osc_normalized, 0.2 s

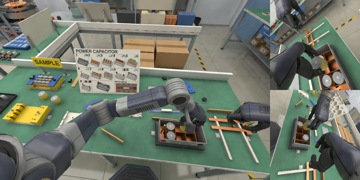R 332 -378 208, 0 0 -100, 41 91 0, 13, tips 17 27 106, 17 66 108, 6 44 74, -10 40 66, -22 40 59. L 343 -208 160, 0 2 -100, -11 99 2, 37, tips 16 -19 124, 24 -71 125, 6 -71 125, -10 -43 56, -22 -41 51. Base. Head 6 50. Camera 109 6 646, 64 7 -77, 11 -99 0

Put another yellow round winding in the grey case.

[0.000, 0.000, 0.000, 0.000, 0.000, 0.000, 0.73, 0.000, 0.000, 0.000, 0.000, 0.000, 0.000, 0.000, 0.000, 0.000, 0.000, 0.000, 0.000, 0.000, 0.000, 0.000, -0.119, -0.205, -0.048, 0.000, 0.001, -0.137, 0.55, 0.000, 0.000, 0.000, 0.000, 0.000, 0.000, 0.000, 0.000, 0.000, 0.000, 0.000, 0.000, 0.000, 0.000, 0.000, 0.000, 0.000, 0.000, 0.000, 0.000]
